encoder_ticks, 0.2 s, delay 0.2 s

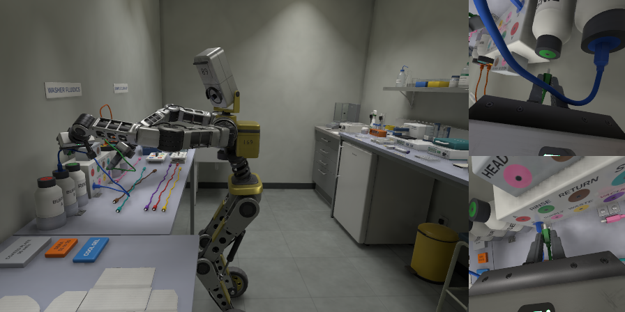R joints 101 -6 -106 71 -109 54 -86, 554 158 118, 57 29 -77, 3 -94 -34, 16. L joints 97 55 -89 63 -53 54 -46, 647 315 225, 60 -56 -57, 69 72 1, 16. Torso joints 382. Base. Camera 63 1418 489, -5 -97 -24, -100 4 3
3194,1975,843,2855,803,2659,1072,16,3150,2669,1030,2760,1442,2660,1527,16,382,0,0,2048

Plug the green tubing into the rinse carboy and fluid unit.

3174,1974,849,2789,834,2640,999,0,3125,2687,1024,2805,1434,2620,1541,0,382,0,0,2048
